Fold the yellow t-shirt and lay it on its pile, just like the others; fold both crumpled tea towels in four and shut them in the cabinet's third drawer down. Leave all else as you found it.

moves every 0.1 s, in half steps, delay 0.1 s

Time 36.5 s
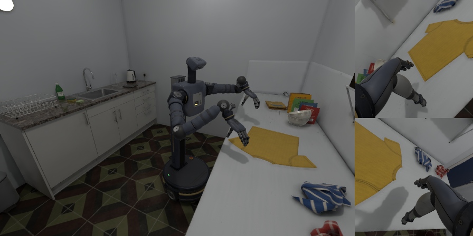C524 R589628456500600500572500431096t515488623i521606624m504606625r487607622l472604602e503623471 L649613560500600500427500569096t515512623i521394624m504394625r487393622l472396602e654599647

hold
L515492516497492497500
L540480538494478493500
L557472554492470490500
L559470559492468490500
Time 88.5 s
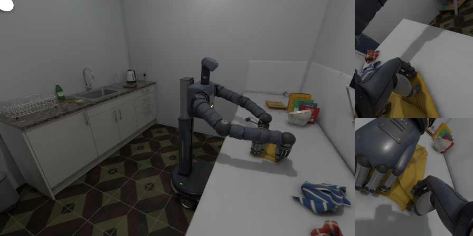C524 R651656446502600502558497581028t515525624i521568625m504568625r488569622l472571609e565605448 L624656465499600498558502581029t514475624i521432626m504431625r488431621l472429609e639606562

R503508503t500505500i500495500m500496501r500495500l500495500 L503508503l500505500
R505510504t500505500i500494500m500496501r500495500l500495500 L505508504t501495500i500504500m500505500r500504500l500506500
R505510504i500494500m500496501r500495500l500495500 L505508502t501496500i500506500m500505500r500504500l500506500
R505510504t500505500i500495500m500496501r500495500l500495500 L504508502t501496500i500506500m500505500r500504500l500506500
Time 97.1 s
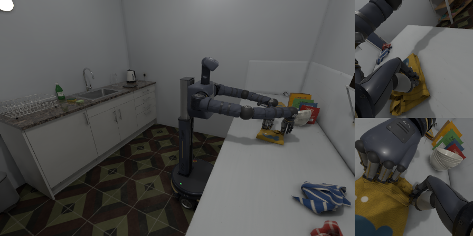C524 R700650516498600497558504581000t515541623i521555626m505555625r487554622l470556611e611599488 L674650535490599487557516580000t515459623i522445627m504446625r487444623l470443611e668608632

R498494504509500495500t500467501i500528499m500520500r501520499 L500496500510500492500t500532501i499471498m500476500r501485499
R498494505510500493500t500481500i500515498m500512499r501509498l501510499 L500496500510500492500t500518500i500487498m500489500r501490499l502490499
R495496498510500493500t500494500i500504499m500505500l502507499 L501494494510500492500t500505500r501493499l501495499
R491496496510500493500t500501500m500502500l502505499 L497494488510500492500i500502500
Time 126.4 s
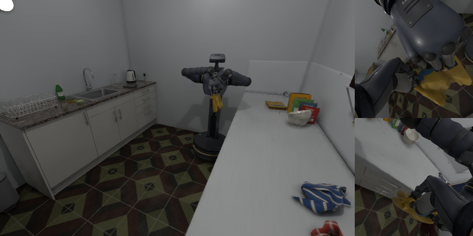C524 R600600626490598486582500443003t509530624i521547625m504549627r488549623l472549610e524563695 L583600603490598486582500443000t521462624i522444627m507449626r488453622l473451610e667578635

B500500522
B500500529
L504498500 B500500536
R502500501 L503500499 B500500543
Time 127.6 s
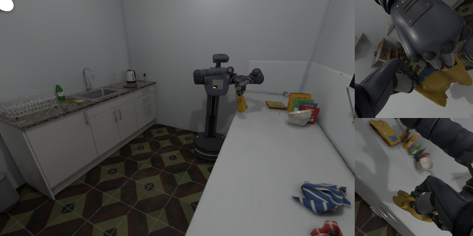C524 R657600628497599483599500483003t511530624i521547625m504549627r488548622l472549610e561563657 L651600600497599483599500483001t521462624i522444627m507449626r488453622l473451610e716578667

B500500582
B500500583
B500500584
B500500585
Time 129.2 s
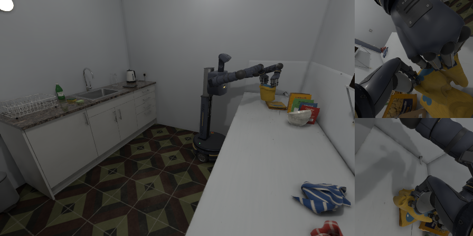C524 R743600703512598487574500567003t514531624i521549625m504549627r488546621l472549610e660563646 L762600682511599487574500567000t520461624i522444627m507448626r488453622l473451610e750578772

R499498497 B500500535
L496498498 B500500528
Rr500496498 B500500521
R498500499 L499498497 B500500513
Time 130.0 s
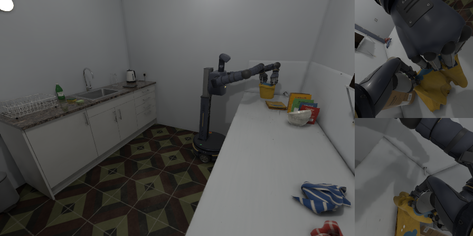C524 R748600717513598489566500575003t515532624i521549625m504549627r487546621l472549610e670563649 L769600698513599489566500575000t520461624i522444627m507449626r488453622l473451610e747578784

hold
hold
hold
hold
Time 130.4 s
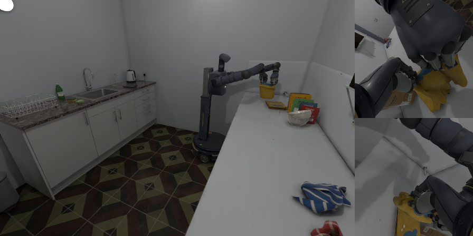C524 R748600717513598489566500575003t515532624i521549625m504549627r487546621l472549610e670563649 L769600698513599489566500575000t520461624i522444627m507449626r488453622l473451610e747578784

hold
hold
hold
hold
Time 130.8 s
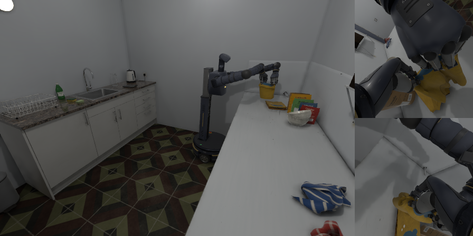C524 R748600717513598489566500575003t515532624i521549625m504549627r487546621l472549610e670563649 L769600698513599489566500575000t520461624i522444627m507449626r488453622l473451610e747578784

hold
hold
hold
hold
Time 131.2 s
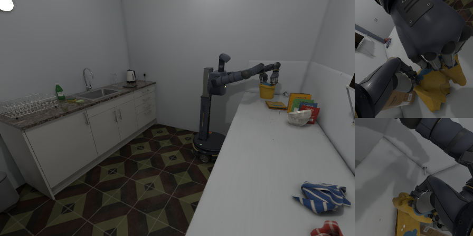C524 R748600717513598489566500575003t515532624i521549625m504549627r487546621l472549610e670563649 L769600698513599489566500575000t520461624i522444627m507449626r488453622l473451610e747578784

hold
hold
hold
hold
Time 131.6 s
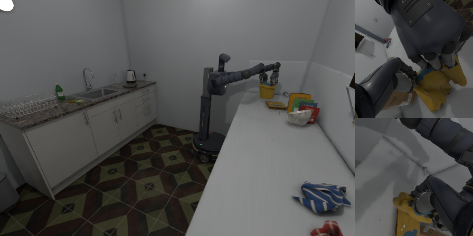C524 R748600717513598489566500575003t515532624i521549625m504549627r487546621l472549610e670563649 L769600698513599489566500575000t520461624i522444627m507449626r488453622l473451610e747578784

hold
hold
hold
hold
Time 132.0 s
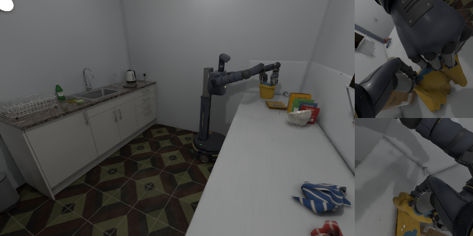C524 R748600717513598489566500575003t515532624i521549625m504549627r487546621l472549610e670563649 L769600698513599489566500575000t520461624i522444627m507449626r488453622l473451610e747578784

hold
hold
hold
hold
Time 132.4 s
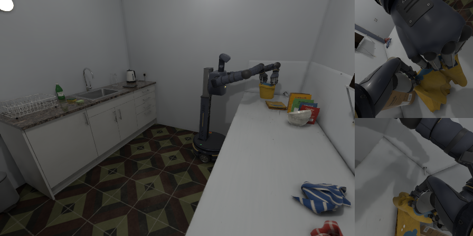C524 R748600717513598489566500575003t515532624i521549625m504549627r487546621l472549610e670563649 L769600698513599489566500575000t520461624i522444627m507449626r488453622l473451610e747578784

hold
hold
hold
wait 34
R515500500498494499500 L517500506498494499500
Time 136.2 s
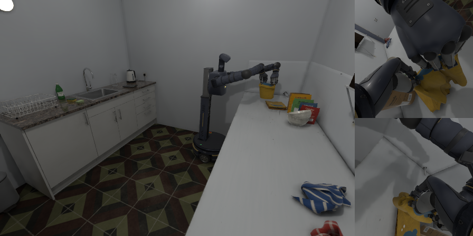C524 R748600717513598489566500575003t515532624i521549625m504549627r487546621l472549610e670563649 L769600698513599489566500575000t521461624i522444627m507449626r488453622l473451610e747578784

R530502501499486497500 L536502512499486497500
R537502501499484497500 L548502515499482497500
R538502499499484497500 L548502515499484497500
R536502499499482497500 L544502513499484497500
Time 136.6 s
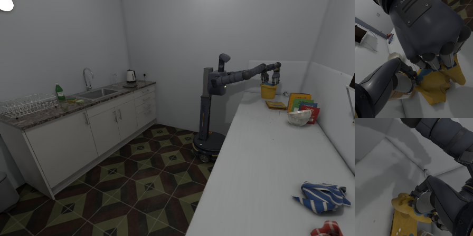C524 R755600717515598489559500581003t515532624i521549625m504549627r487545621l472549610e674567653 L777600700515598489559500581000t521461624i522444627m507449626r488453622l473451610e747579785

R535502500499482497500 L543500513499484497500
R535502500499484497500 L544500513499484497500
R537500501497484497500 L544502513497484497500
R535502500497484497500 L544502513497484497500
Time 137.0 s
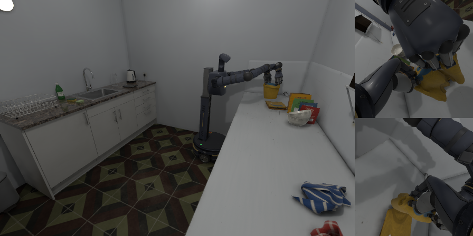C524 R763601717518598491548499588003t515532624i521549625m504549627r487545621l472549610e680571660 L787601703518598490549500587000t520461624i522444627m507449626r488453622l473451610e747578785

R535502500499484497500e520498539 L544502515499484497500
R536500499499484497500e519490546 L543502513499484497500
R538498499497484497500 L543502513500482496500
R537500501497484497500 L544500513500482496500
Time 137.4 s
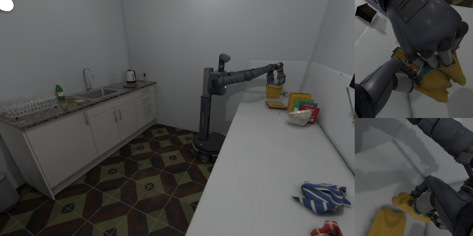C524 R771601717521597492537500593002t516532624i521550625m504549627r488545621l472549610e684571670 L796601706521597492538500593000t520461624i522444627m507449626r488453622l473451610e747578785

R534502502499486497500 L543500513499484497500
R520502500499490497500 L526500510
L509500504
R499498497500500500500
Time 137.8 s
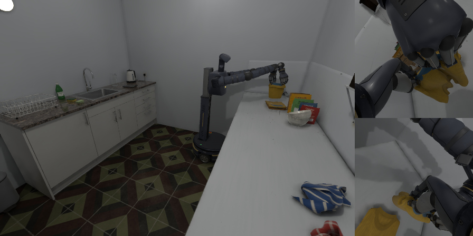C524 R777602717523597493529500596002t516532624i521550625m504549627r488545621l472549610e687573678 L804602709523597493529500596000t520461624i522444627m507449626r488453622l473451610e747578783

hold
hold
hold
hold
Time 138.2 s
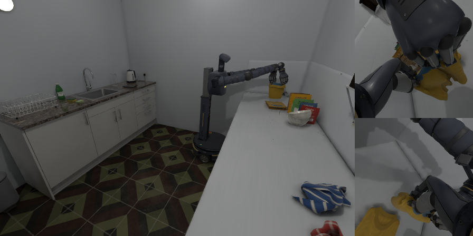C524 R777601717523597493529500596002t516532624i521550625m504549627r488545621l472549610e687573679 L804601708523597493529500596000t521460624i522444627m507449626r488453622l473451610e747578783

hold
hold
hold
hold
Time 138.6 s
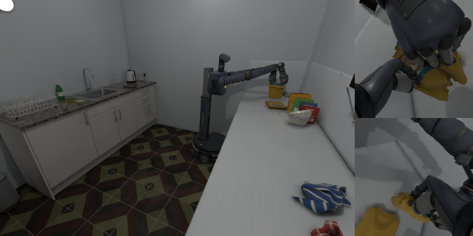C524 R777601717523597493529500596002t516532624i521550625m504549627r488545621l472549610e687573679 L804601708523597493529500596000t521460624i522444627m507449626r488453622l473451610e747578783

hold
hold
hold
hold
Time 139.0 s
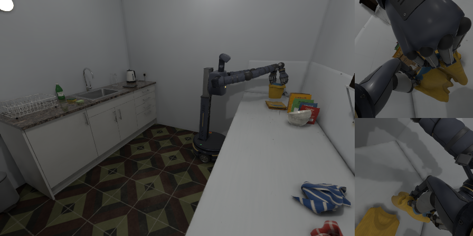C524 R777601717523597493529500596002t516532624i521550625m504549627r488545621l472549610e687573679 L804602708523597493529500596000t521460624i522444627m507449626r488453622l473451610e747578783

hold
hold
hold
hold
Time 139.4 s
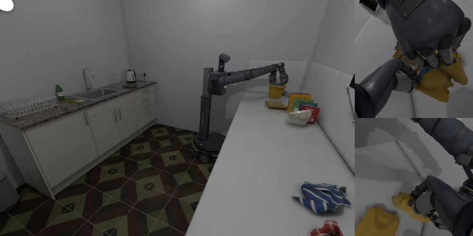C524 R777601717523597493529500596002t516532624i521550625m504549627r488545621l472549610e687573679 L804602708523597493529500596000t521460624i522444627m507449626r488453622l473451610e747578783

hold
hold
hold
hold
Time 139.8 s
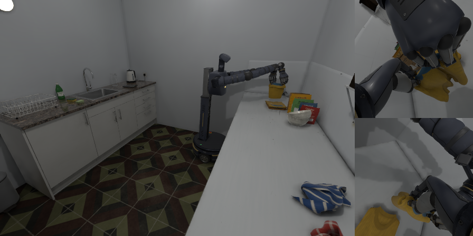C524 R777601717523597493529500596002t516532624i521550625m504549627r488545621l472549610e687573679 L804602708523597493529500596000t521460624i522444627m507449626r488453622l473451610e747578783

hold
hold
hold
hold
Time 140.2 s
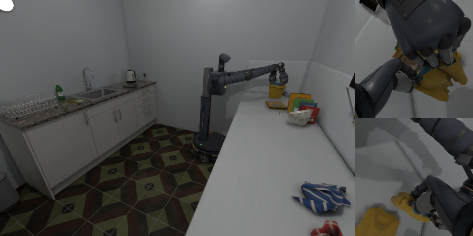C524 R777601717523597493529500596002t516532624i521550625m504549627r488545621l472549610e687573679 L804602708523597493529500596000t521460624i522444627m507449626r488453622l473451610e747578783

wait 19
R498510504 L499508502
R498520504 L499520502
R498524504 L501526503e502510514
R500524504 L501524503
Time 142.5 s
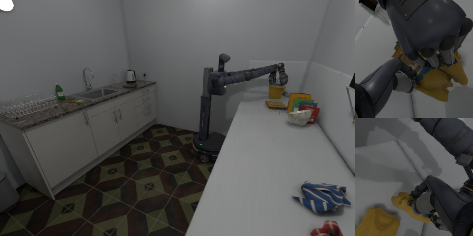C524 R776604717523597493529500596002t516532624i521550625m504549627r488545621l472549610e687574677 L804604709523597493530500596000t521460624i522444627m507449626r488453622l473451610e747579785

R500524504 L500522504
R498522505 L498524504
R498522504 L501522503
R499524502 L500524500
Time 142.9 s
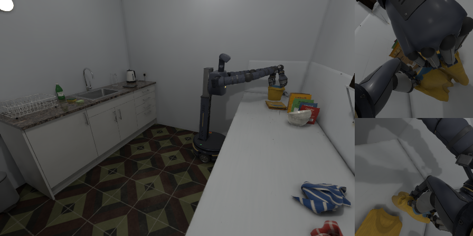C524 R776609718523597493529500596002t516532624i521550625m504549627r488545621l472549610e688577676 L804609709523597493529500596000t521460624i522444627m507449626r488453622l473451610e748582787

R495522491 L498522490498500499500
R491520481 L494520480
R488518473499500497500 L488518473499500497500
R489518471 L486518472500500496500
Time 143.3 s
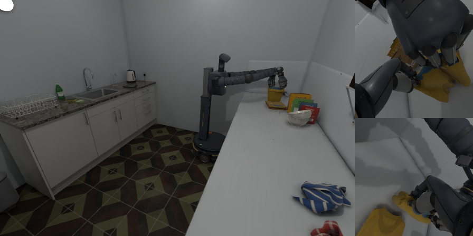C524 R776614716523597493529500596002t516532624i521550625m504549627r488545621l472549610e687580672 L803614707523597492529500596000t521460624i522444627m507449626r488453622l473451610e748584787

R489518471e490504469 L488518473
R490518474499500497500 L490520474499500497500
R490518474 L492520474499498497500
R490520474 L490520474499500497500e499502493
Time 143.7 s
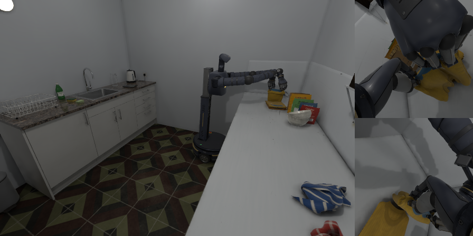C524 R774618710525597492529500596002t516532624i521550625m504549627r488545621l472549610e684581664 L801618701526596492529500596000t520460624i522444627m507449626r488453622l473451610e748586785

R490520474 L488518473497500497500
R490518474499500497500 L488518473497500497500
R490518474 L490520474499500497500
R490518474 L490518474499500497500
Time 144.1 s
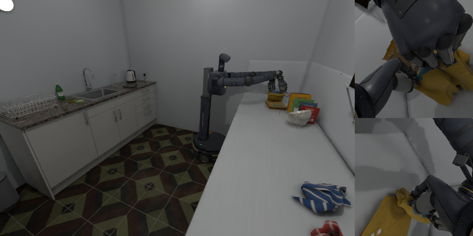C524 R772622704526596492529500596002t516532624i521550625m504549627r488545621l472549610e682584658 L799622695528596491529500596000t520460624i522444627m507449626r488453622l473451610e748588783

R490520474 L491520472500500496500
R490518474499498497500 L488520473
R490518474 L488518473499500497500
R490518474 L490518474497500497500
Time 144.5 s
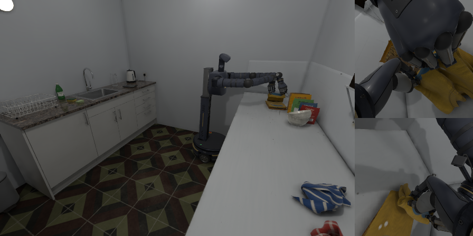C524 R769627698528596491529500596002t516532624i521550625m504549627r488545621l472549610e678587652 L797627689530595491529500596000t520460624i522444627m507449626r488453622l473451610e748590779

R492518474 L490520474
R491518476 L491520476499500497500
R491520476499500497500 L492518479
R491520476 L490518478499500497500
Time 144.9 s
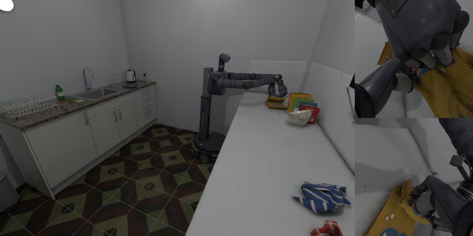C524 R768631692528596491529500596002t516532624i521550625m504549627r488545621l472549610e675590648 L795631683532594490529500596000t520460624i522444627m507449626r488453622l473451610e747592776

R491518476e488504483 L491518476e499504493
R490518478 L489520475499500497500
R493518477 L491518476
R491518476 L491518476499500497500
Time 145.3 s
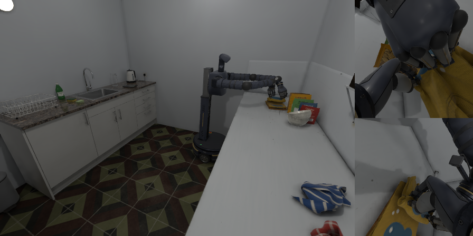C524 R766635688529595491529500596002t516532624i521550625m504549627r488544621l472549610e673591645 L793635679533594490529500596000t520460624i522444627m507449626r488453622l473451610e746593773

R491518476 L490518478
R491518476 L488520477499500497500
R493518477 L491518476499498497500
R492518479499500497500 L492516479499498497500
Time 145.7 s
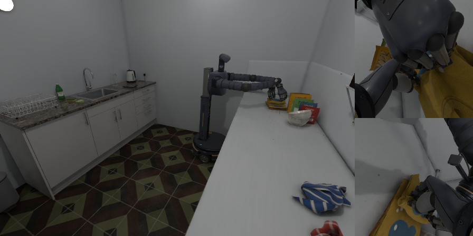C524 R764639682529595491529500596002t516532624i521550625m504549627r488544621l472549610e670595642 L791640673535593489529500596000t520460624i522444627m507449626r488453622l473451610e745596769

R495512487 L495510487499500497500
hold
R500500500 L500502500
hold
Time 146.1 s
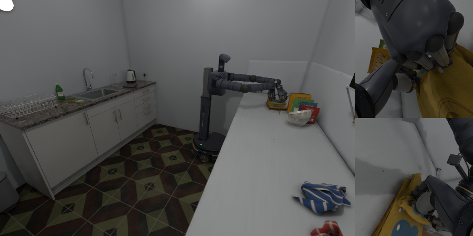C524 R763641680530595491529500596002t516532624i521550625m504549627r488544621l472549610e669596641 L790641671536593489529500596000t520460624i522444627m507449626r488453622l473451610e745596768

hold
hold
hold
hold
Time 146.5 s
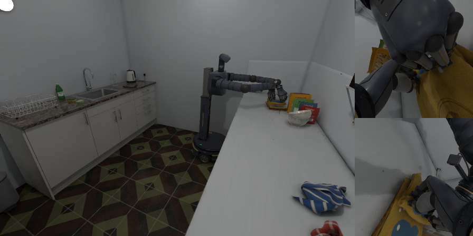C524 R763641680530595491529500596002t516532624i521550625m504549627r488544621l472549610e669596641 L790641671536593489529500596000t520460624i522444627m507449626r488453622l473451610e745596768

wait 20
R500506500 L500506500
R500510500 L500512500
R500514500 L500514500
R500516500 L501514498
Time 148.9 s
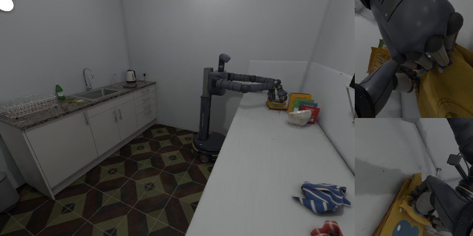C524 R763642680530595491529500596002t516532624i521550625m504549627r488544621l472549610e669597641 L790642671536593489529500596000t521460624i522444627m507449626r488453622l473451610e745597768

R501518498 L503516499
R501520498 L503518499
R501522498 L503522499
R503526497 L504524500
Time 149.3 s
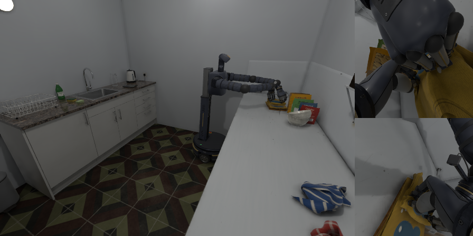C524 R763643680531595491529500596002t516532624i521550625m504549627r488544621l472549610e669598641 L789643671536592488529501596000t520460624i522444627m507449626r488453622l473451610e744598768

R506526501 L505524504
R506524505 L507524508
R508524510e507502508 L509524513
R511524514 L510524516
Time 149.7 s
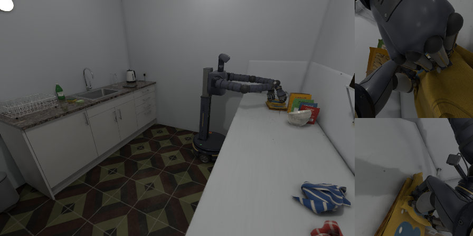C524 R763644681531595490529500596002t516532624i521549625m504549627r488544621l472549610e670597641 L789643671537592488529501596000t520460624i522444627m507449626r488453622l473451610e745598769

R511524518 L513524519
R510524516 L513524519
R510524511 L511524518
R510526511 L512524517
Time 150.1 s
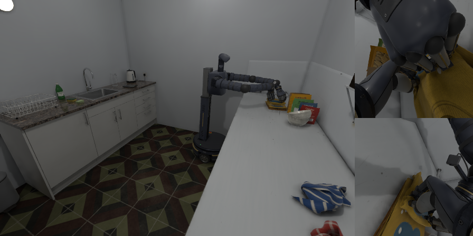C524 R764644684531595490529500596002t516532624i521549625m504549627r488544621l472549610e671597643 L790643675537592487529502596000t520460624i522444627m507449626r488453622l473451610e746599772

R510526511 L512524517
R510526511 L510524516
L510526511
hold
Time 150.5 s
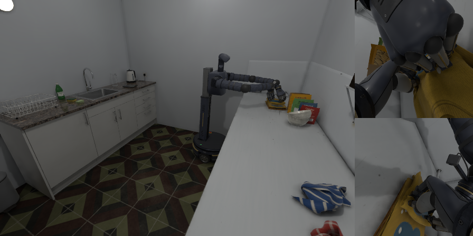C524 R765644687531595490529500596002t516532624i521549625m504549627r488544621l472549610e672597644 L791643677537592487529502596000t520460624i522444627m507449626r488453622l473451610e746599774

hold
hold
hold
hold
R507514503 L507514508
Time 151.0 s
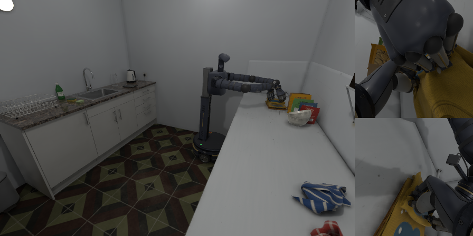C524 R765644687531595490529500596002t516532624i521549625m504549627r488544621l472549610e672597644 L791643677537592487529502596000t520460624i522444627m507449626r488453622l473451610e746599774

R507502508 L510502511
R507492510 L510494511
R505484509 L508484510
R502476510 L504476511
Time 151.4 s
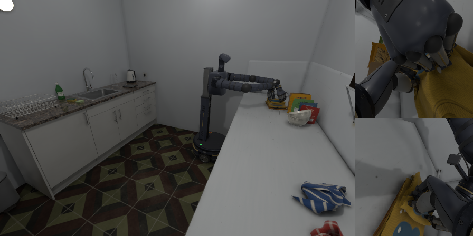C524 R766642688530595490529501596002t516532624i521549625m504549627r488544621l472549610e673596645 L793642679536593489529500596000t521460624i522444627m507449626r488453622l473451610e747598776

R502470510 L502470510
R504468515e507478508 L505468513500500500500
R504468520e510476511 L507468519
R505466522e510478511 L507468523
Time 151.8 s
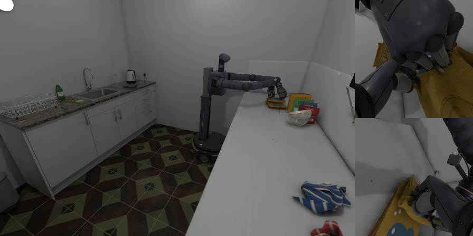C524 R767636691530595491529500596002t516532624i521549625m504549627r488544621l472549610e674593646 L794636682536593489529500596000t521460624i522444627m507449626r488453622l473451610e747595777

R507466523e510480516 L507466523501500503500
R505466522501500503500 L505464522
R506468520 L505468522e502482514
R508462521 L508462521
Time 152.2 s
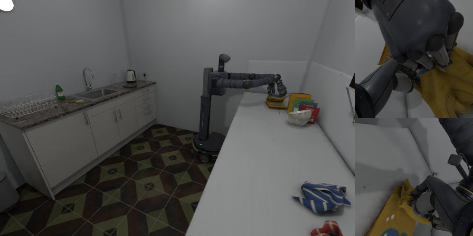C524 R769628696529595491529500596002t516532624i521549625m504549627r488544621l472549610e677587650 L795628687535593489529500596000t521460624i522444627m507449626r488453622l473451610e748591781

R505466522 L505468522
R505466522 L505468522501500503500
R506466520 L508466521
R505466522 L508468521
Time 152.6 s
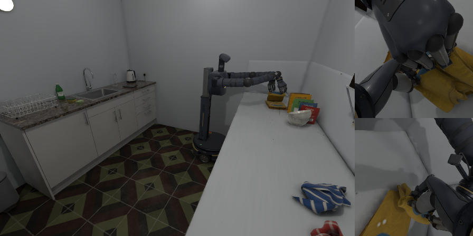C524 R770620701529595491529500596002t516532624i521549625m504549627r488544621l472549610e679583654 L797621692534594490529500596000t521460624i522444627m507449626r488453622l473451610e748587784

R505466522 L507466523
R505466522 L505466522
R505466522 L505466522
R506466520 L508466521501500503500
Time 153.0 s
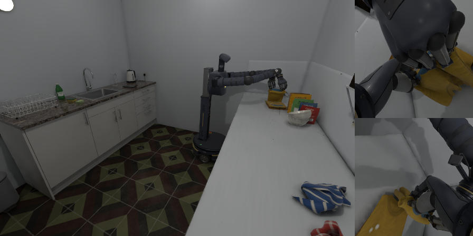C524 R771614705528595491529500596002t516532624i521549625m504549627r488544621l472549610e681580658 L798614696534594490529500596000t521460624i522444627m507449626r488453622l473451610e748585786

R506468520 L507468519
R503480508 L501480507
R498494495 L498494495
R494508484 L494510484
